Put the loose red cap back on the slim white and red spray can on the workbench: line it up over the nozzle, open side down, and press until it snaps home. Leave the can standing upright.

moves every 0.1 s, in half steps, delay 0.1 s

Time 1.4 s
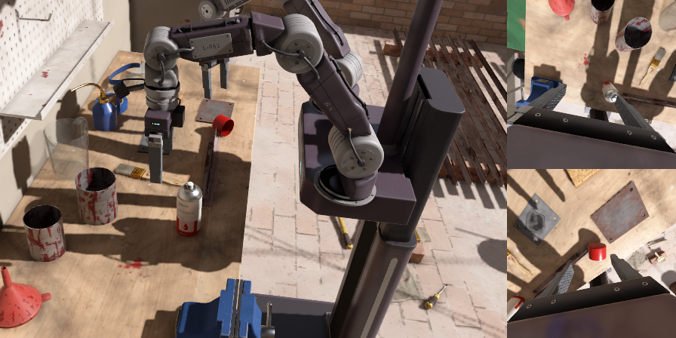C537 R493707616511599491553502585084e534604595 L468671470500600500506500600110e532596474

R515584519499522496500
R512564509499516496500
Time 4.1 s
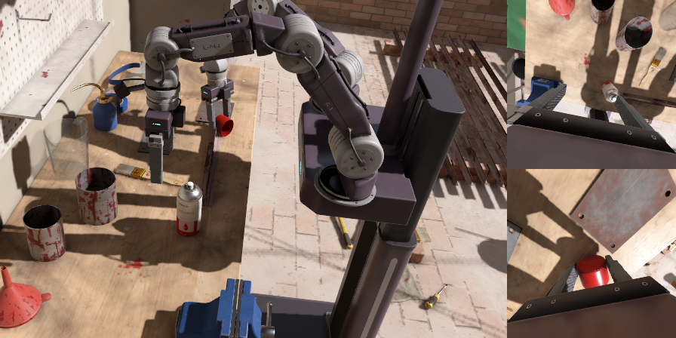C537 R498737618513598489565500576062e525622604 L469671469500600500506500600110e532596474

hold
R502482501
R505466503
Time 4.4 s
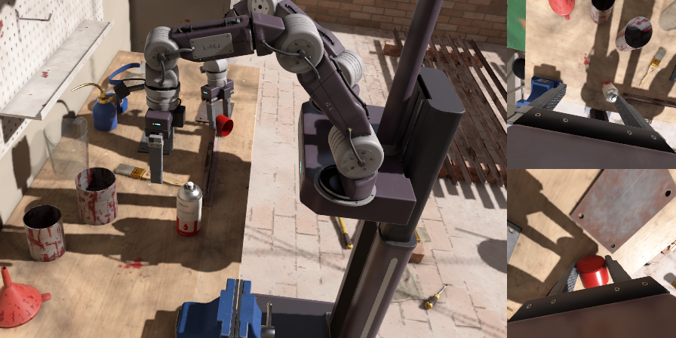C537 R498737618513598489565500576061e525622604 L469671469500600500506500600110e532596474

R504452501
R499444494499498502500
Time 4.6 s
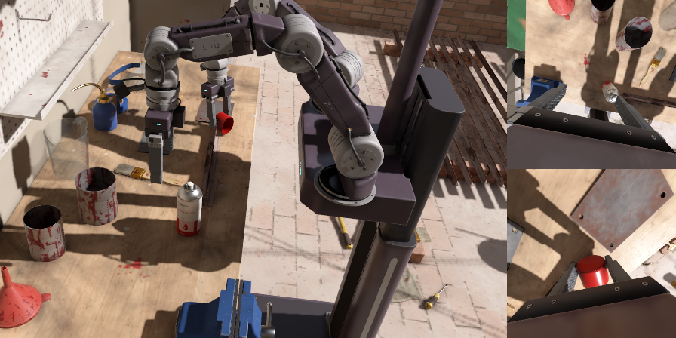C537 R498734618513599489565500576061e526620604 L469671470500600500506500600110e532596474

R475436483491484514500
R452430472484470526500
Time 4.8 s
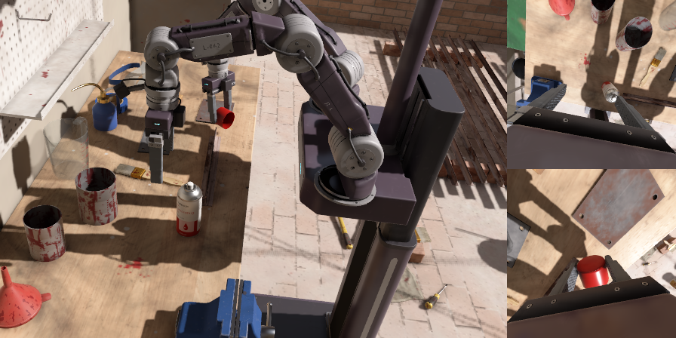C537 R497729618512599489565501576061e528616602 L469671470500600500506500600110e532596474

R441432458482462535500
R439434442478460538500
